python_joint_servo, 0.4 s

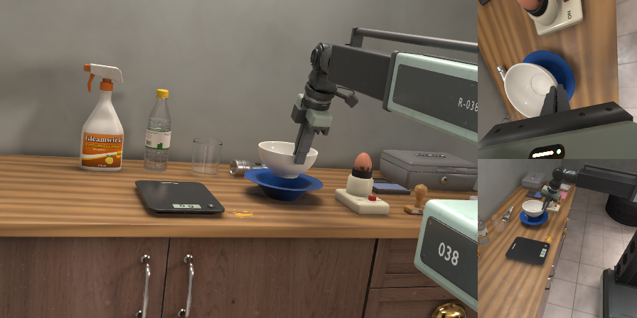R joints 95 266 2 -72 -96, -24 -864 120, 0 -32 -95, 0 95 -32, 4. Torso joints 733. Camera 606 487 439, -33 -92 -22, -94 30 12
arm.servo_j([1.665, 0.266, 0.033, -1.248, -1.675])
arm.gripper.move(0.004)
torso.move(0.733)

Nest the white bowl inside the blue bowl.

arm.servo_j([1.664, 0.268, 0.032, -1.258, -1.674])
arm.gripper.move(0.000)
torso.move(0.685)
